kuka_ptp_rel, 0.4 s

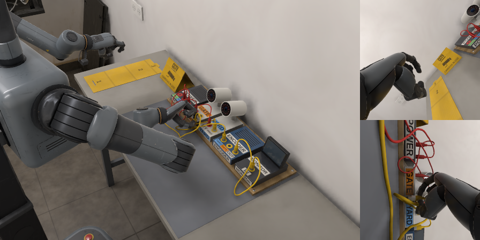R joints 44 37 -87 91 -29 -93 65, 592 -153 56, 48 -75 -45, 86 32 39, 1, tips 16 33 108, 25 55 110, 6 45 63, -14 43 56. L joints 42 103 -77 130 -28 -35 105, 545 282 196, 56 14 -82, -80 34 -49, 12, tips 18 -26 107, 26 -66 109, 6 -44 75, -13 -41 66. Torso joints 726. Base. Camera -178 -808 927, 54 53 -65, 70 -71 1

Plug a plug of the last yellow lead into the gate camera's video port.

R: PTP_REL {A1 1.15, A2 -2.43, A3 -0.77, A4 -2.10, A5 1.01, A6 -0.52, A7 0.19}
R: GRIP(0.1)
L: PTP_REL {A1 -0.06, A2 -0.13, A3 -0.04, A4 -0.05, A5 -0.11, A6 -0.10, A7 0.01}
SET_torso({t1 0.9})
